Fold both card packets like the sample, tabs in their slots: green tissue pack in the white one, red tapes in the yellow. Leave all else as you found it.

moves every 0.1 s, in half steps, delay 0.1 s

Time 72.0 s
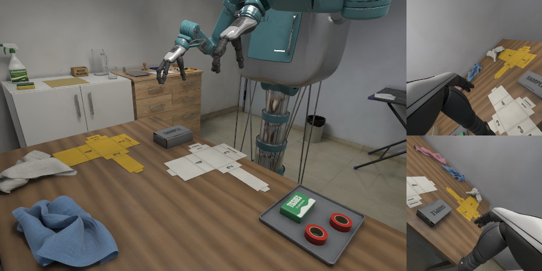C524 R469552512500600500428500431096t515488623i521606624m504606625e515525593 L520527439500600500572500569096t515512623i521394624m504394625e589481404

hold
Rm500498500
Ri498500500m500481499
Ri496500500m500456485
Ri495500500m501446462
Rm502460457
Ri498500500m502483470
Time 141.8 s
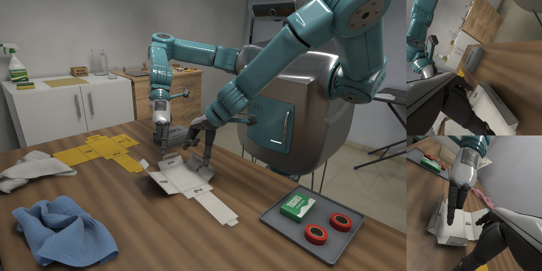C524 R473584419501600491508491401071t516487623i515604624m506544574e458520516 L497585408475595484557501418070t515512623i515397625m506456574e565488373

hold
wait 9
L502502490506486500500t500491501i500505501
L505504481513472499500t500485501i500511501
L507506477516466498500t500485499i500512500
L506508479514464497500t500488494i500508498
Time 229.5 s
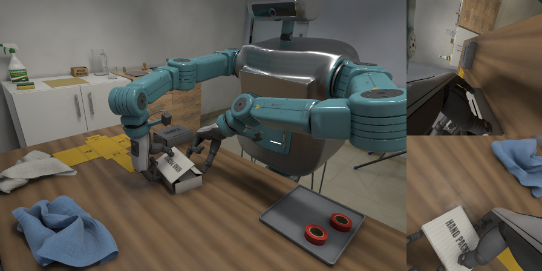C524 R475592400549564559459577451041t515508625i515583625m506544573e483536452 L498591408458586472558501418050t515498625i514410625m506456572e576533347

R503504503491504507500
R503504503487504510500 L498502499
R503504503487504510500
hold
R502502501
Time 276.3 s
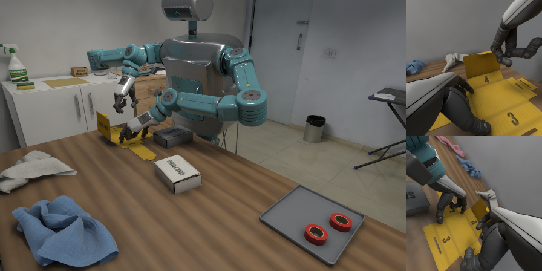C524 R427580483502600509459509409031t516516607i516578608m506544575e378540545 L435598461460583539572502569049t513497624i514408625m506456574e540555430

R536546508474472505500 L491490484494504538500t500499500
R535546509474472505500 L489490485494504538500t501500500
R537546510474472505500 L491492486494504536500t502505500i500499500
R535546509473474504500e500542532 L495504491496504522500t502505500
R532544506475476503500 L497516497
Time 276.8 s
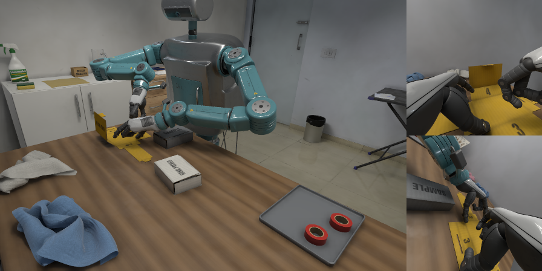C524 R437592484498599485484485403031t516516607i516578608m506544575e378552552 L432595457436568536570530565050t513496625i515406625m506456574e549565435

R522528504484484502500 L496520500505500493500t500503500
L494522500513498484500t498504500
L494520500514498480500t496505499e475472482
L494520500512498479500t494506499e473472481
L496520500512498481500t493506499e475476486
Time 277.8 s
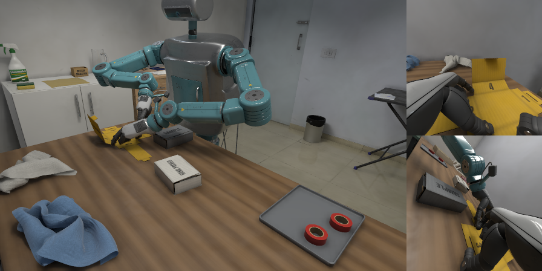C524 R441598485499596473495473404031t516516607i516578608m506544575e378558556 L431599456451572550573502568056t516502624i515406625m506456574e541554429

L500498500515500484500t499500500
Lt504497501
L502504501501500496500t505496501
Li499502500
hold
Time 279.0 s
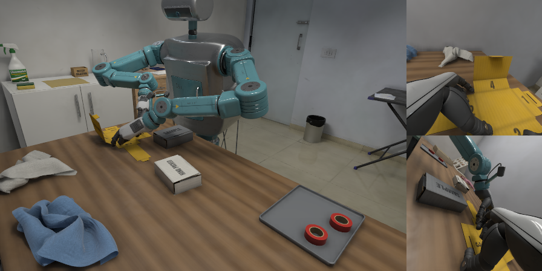C524 R442598485499596473495473404031t516516607i516578608m506544575e378558556 L431598456459571557572488568055t515501624i515405625m506456574e538548428

Li498503501
Re496484494
R500500500500498500500e491460484
Re492442477 Li498504500
Re494436472 Li498503500
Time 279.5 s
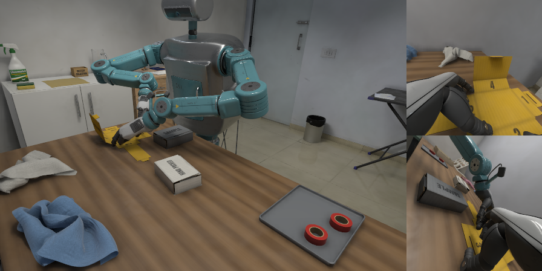C524 R442598485499596473496473404031t516516607i516578608m506544575e377554555 L431598456459571557572488568055t515501624i515405626m506456574e538549428

Re498436471
Re504436469 Li499503500
Re507438472 Li499503500
hold
hold
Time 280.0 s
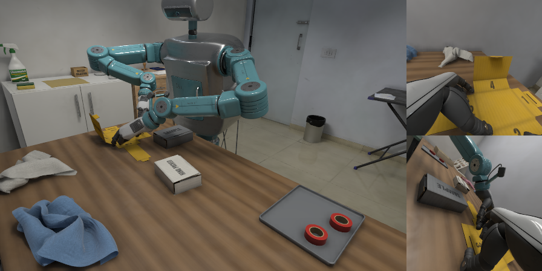C524 R442598485499596473496473404031t516516607i516578608m506544575e377537547 L431598456459571557572488568055t515501624i515406625m506456574e538548428

Li499502500
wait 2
R495510491500510500500
R487520484500518500500e509518482 Li499501500
R483516483e506508491
R481506484500504500500e499498504
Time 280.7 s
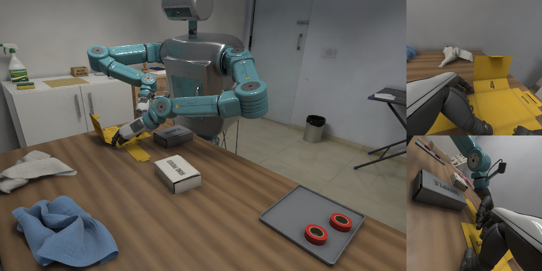C524 R441600483497596473490473404031t516516607i516578608m506544575e378538545 L431598456459571557572488568055t515501624i515406625m506456574e538548428

R480500486e494492510
R480500486e494492509 L500506500501502498500t501496500i500504500
R487500490 L494512498493508506500t500497500i500503500
R495500496 L488518497487514512500m500500499
L489522500487512512500t500498500i500501500m500500501
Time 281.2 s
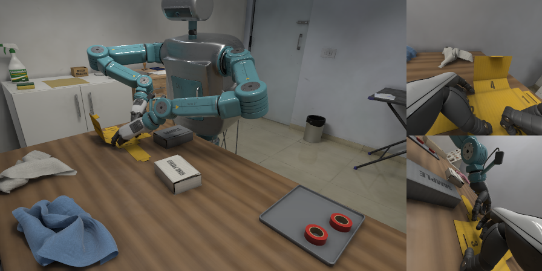C524 R436601480497596473488473404031t516516607i516578608m506544575e377537546 L430599455458572556574491567051t515498624i515409625m506456574e538549428

L495524502492506510500i499500500m500500501
L499522504i499499500
L500520504498500499500
Lt494496501i498499500m500500499
Lt493496501
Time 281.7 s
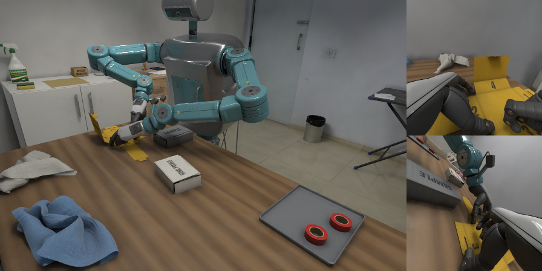C524 R436601480497596473488473404031t516516607i516578608m506544575e377537546 L429600455455571554578501563051t520499624i516410625m506456574e539552429

Lt492496501i498498500
R498496499 L499510502t490500500i498494500
R498488499 L501492498498500499500t489500500i498493500
R511484504500496500500 L502482505493500497500t489501499i499494499
R535488516500488500500 L509482521483502489500t491501499i500499500
R539494520500488500500 L511490532476502484500t499501500i501502500
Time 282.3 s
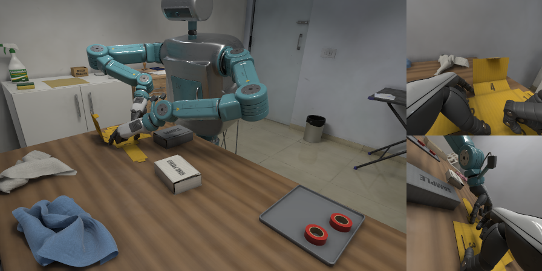C524 R438598480498596473491473404031t516516607i516578608m506544575e377536546 L429598456458574552578501562054t510499624i514403625m506456574e539550428

R522498511500494500500 L508498533477502482500t505501500e469484496
L505508526484502487500t506501500
L502518512492502493500
L500520504
hold
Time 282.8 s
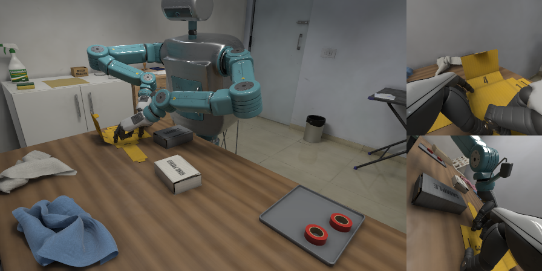C524 R442598482499596473495473404031t516516607i516578608m506544575e378536545 L431599461467585541579502561055t516501624i515406625m506456574e533548428

L506514500500496500500
L517512496499492502500
L524512492499488502500
L528510489498486499500t495502500
L523510492498488499500t494502500
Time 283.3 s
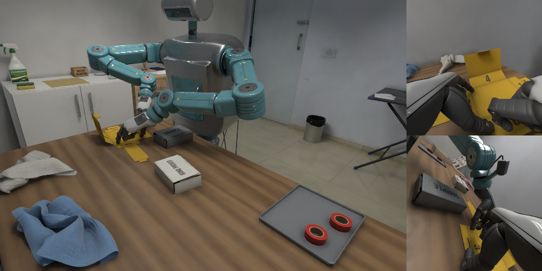C524 R442598482499596473495473404031t516516607i516578608m506544575e378536545 L434599460465585540576501565054t520499624i515405625m506456574e536549428

L513510494t492502500
Lt491502500
Lt490503499i499501500
Lt489503499
Lt488503499
R503502499500506500500e506502490 L504502500t487503499
R507502498500514500500e513508477 L503496499499502502500t487503498
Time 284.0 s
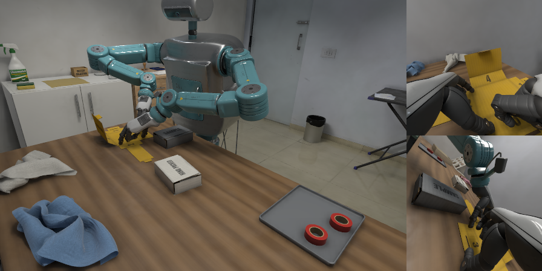C524 R442598482499596473495473404031t516516607i516578608m506544575e378536545 L436599459463585538573501568054t519500625i515406625m506456574e539550428

L494494493500508511500t492502499i500501500
L485494488503512520500t501499500
L481494484503514525500t504497501i500499500
L480494486504514527500t505497500
L480494486504514527500
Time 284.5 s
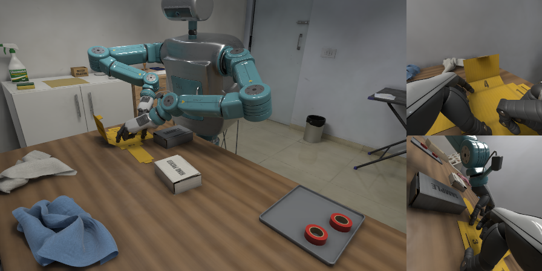C524 R443598482497596473489473404031t516516607i516578608m506544575e380538542 L434597458457580542577508563056t513502624i515406625m506457574e542551429

L482498486504514523500
L488508491503508514500
L494516498
L497518501505500493500
L496520500508500486500t497500500
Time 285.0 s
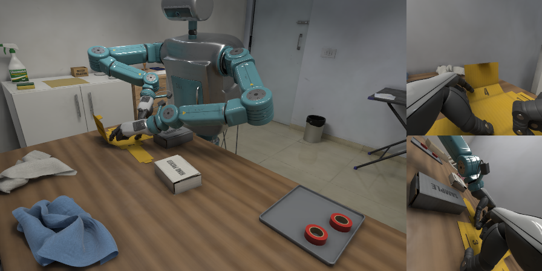C524 R443598482497596473489473404031t516516607i516578608m506544575e380537542 L430597455449571549580520556055t518501624i515405625m506456574e543554430

L496518500508500486500t495501500
L497514501507498488500t494501501
L499510502508498486500i500501500e480472492
L499508502511500483500t493501500
L498504499516500476500
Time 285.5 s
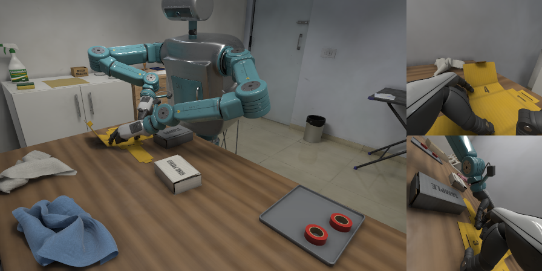C524 R443598482497596473489473404031t516516607i516578608m506544575e380538542 L429599455457572555582506557054t518500625i515405625m506456574e538547427

L499500497518500475500t494502499
L499500497512498481500t499501499i500502500
Lt502500500
L504506501501500496500t503499500
L504506501i498502500
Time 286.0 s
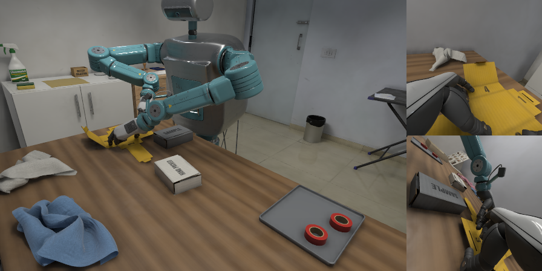C524 R443598482497596473489473404031t516516607i516578608m506544575e380538542 L429598455467571562581488557056t513501624i517405625m506456574e531534426

hold
Lt501500500
Li498502501
R503506497498502499500 Li497502501
R507516492498506499500
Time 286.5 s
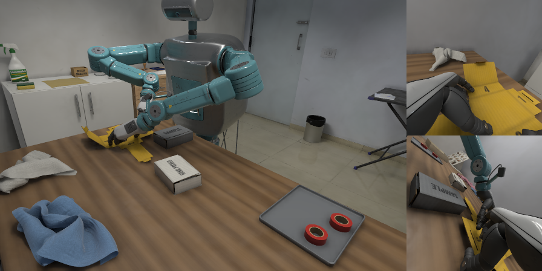C524 R443598482497596473489473404031t516516607i516578608m506544575e380538542 L429598455467571562581488557055t515500624i516405625m506456574e531534426

R504518489500508500500
R494510487 Li497501500
R484502485
R478500485e494486510 Li497500499
R484500487 L502512501497500501500
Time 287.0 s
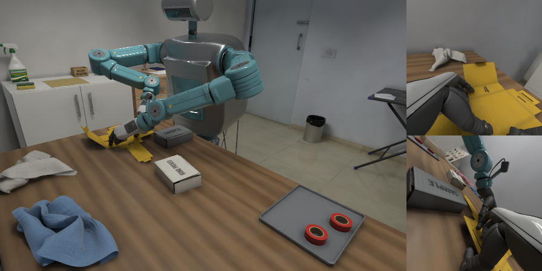C524 R442601479496596473485472405031t516516607i516578608m506544575e381540540 L429598455467571562582488557055t515500624i515406626m506456574e531534426

R492500493 L502518501490504509500
L501524503489506513500i498501499
L500528504489504511500
L500528504494500504500t498499500
Lt497498500i499501500
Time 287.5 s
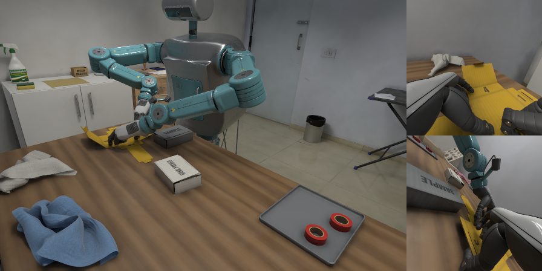C524 R440601478496596472485472405031t516515607i516578608m506544575e381539541 L428599455461572558584501555056t517502624i515407625m506456574e534541427

Lt495498500
R498500499 Lt494497500
Lt493497500
Lt492496500
Rt500501500 Lt491496501i498501501
Lt491495501
Lt490495500i498499500
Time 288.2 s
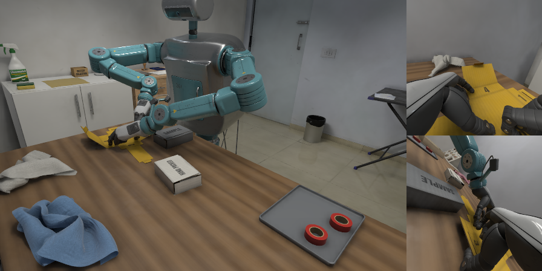C524 R440601478496596472485472405031t516515607i516578608m506544575e381539541 L428599455460572557583502555056t519502624i515408625m506456574e535543427

R496500499 Lt490495500i499498500
L500524504t489495500i499497500
Lt489494500
Lt488494499
L500522504t488497499i498497499
L501514503t487497499
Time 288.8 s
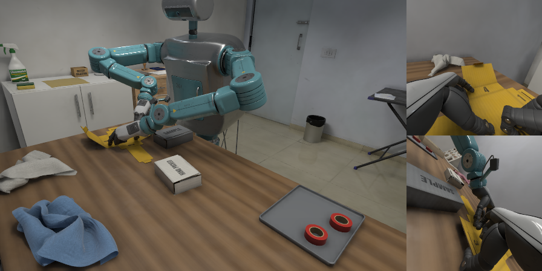C524 R440601478496596472485472405030t516516607i516578608m506544575e380539542 L428599455461572558583501555056t518501625i515405626m506456574e534542427

Rt499500499 L501504503i498497499
L500498500498500499500i499498500
L501496498t494497499i500503500
L505492498t501499500i502503501
L508490497t503500500m500500499
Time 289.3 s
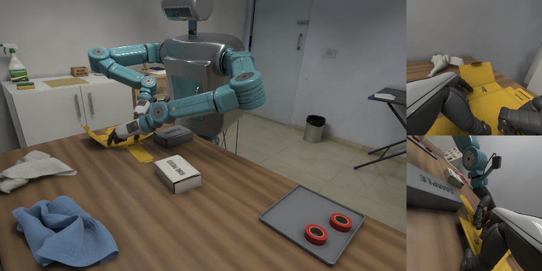C524 R440601478496596472485472405030t516516607i516578608m506544575e380539542 L428598456462572558583500555055t512500624i514403625m506457574e534541426

L509486495i501502500
L509486495t502502500i500501500m500500501
Rt501500500 L505492498m500500501
hold
hold
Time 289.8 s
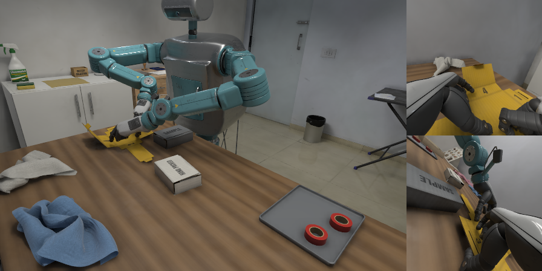C524 R440601478496596472485472405030t515516607i516578608m506544575e380539542 L430595455461572557583501555054t515500624i515406626m506457574e537539426

hold
hold
R502502501
hold
R502500501
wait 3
L501516498500496500500
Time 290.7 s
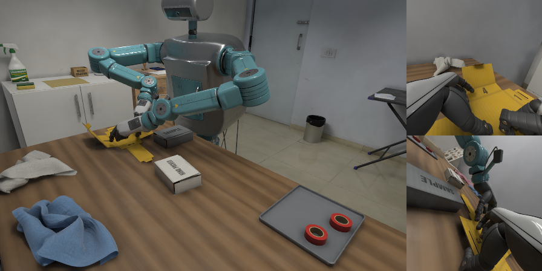C524 R440601478496596473485472405030t516516607i516578608m506544575e381539541 L430595455462572557583501555055t515500624i515406626m506457574e537539426

L501530496500492500500
L501532498
L500528500
Lt498499500
Rt500499500 L501520503t496498500i499500499
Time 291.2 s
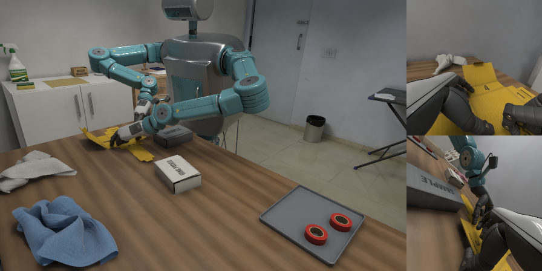C524 R440601478496596472485472405030t516516607i516578608m506544575e381539541 L430599454459572556582501558056t518502624i516406626m506457574e538544427

Lt495498500
Lt494498500i498500499
Rt499500500 L500518504t493498501
Lt492497500i497501500
hold
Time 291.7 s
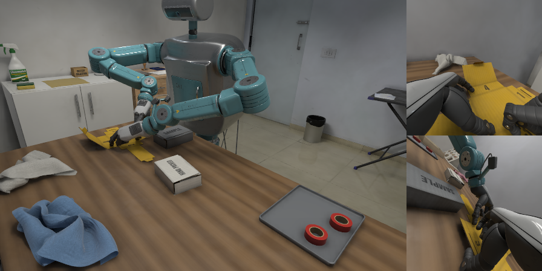C524 R440601478496596472485472405031t516515607i516578608m506544575e381539541 L430600454459572556582501558056t519502625i516405625m506457574e537544427

R496498499500496500500 Lt491497500
R490492498497490501500 Lt491497500
R484480496497490501500t500501500 Lt490497500
R482468491 Lt489497500
R481460484t500501499 Lt489496500i498502501
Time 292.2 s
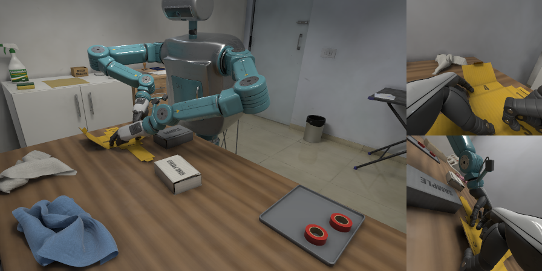C524 R438598478497596471490471405031t516515608i516578608m506544575e379537544 L430599454459572556582501558056t518502624i515405625m506457574e538545427

R476460480503500499500e494454510 Lt488496500
R471464476504500500500 Lt488496499e496506500
R469472475506500500500t499501499 Lt488496499
R470484473507500498500 Lt487496499
R470496473507500498500
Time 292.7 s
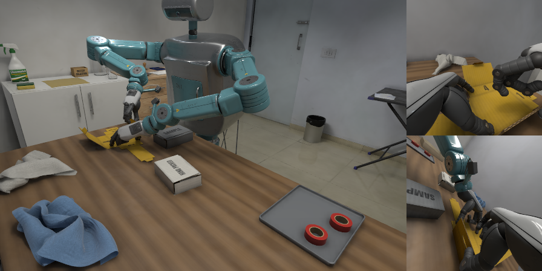C524 R432589472497597474490474404030t516516607i516578608m506544575e377527547 L430599455459572556581501558056t517501624i515405626m506457574e537544427

R471506476509500499500t499500500 Lt487496499
R474514479511500500500
R479520483511500500500t498500500 Lt486498499
R484522487509500499500 Lt486499498
R488522491509500499500e506494490
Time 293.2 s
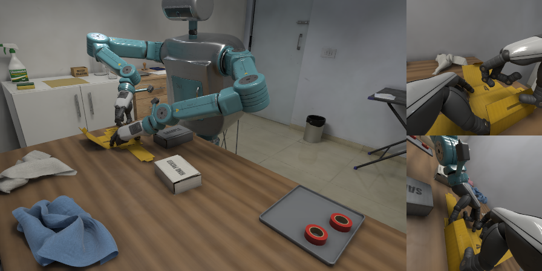C524 R426591467498598482490482402030t517516607i516578608m506544575e378523547 L430599454459572556581501558052t517498625i515406626m506457574e537543427

R491522494509500499500 Lt485500498i499501499
R498520499511500500500t498500500
R504516506511500500500 Lt485501498
R511512511509500499500t498499500
R514512514509500499500t499498500 Lt485501498
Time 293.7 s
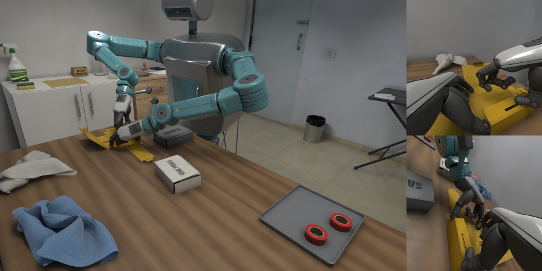C524 R426594467499600490490490401029t515517607i516578608m506544575e379522544 L430599454459572557581500558053t516499624i515406625m506457574e537543427

R518514515509500499500t500497500
R519518516509498499500 Lt484502498i500502501
R519522516t501496501
R517524517t501497500
R512520513
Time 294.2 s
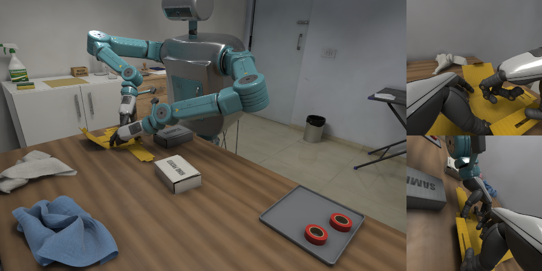C524 R431596471499600496490496401031t515515607i516578608m506544575e381521542 L430599454459572556581500558053t516499624i515406625m506457574e537543427

Rt500498500 Lt483503498
R503500503
R503486503498500499500t500499500e501486503 Li500501500
R506468507494500500500e499476508 L504522501t483504497
R508452507491500501500
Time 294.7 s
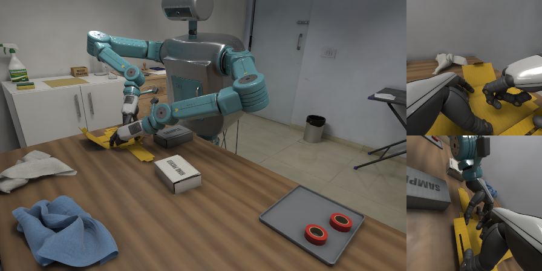C524 R432595473500600495490495401032t516514607i516578608m506544575e381522542 L430599454459572557581500558053t516499625i515406626m506457574e537543427

R508454507493500502500t500501500
hold
R502496501 Lt482504497i499500500
Li499499500
hold
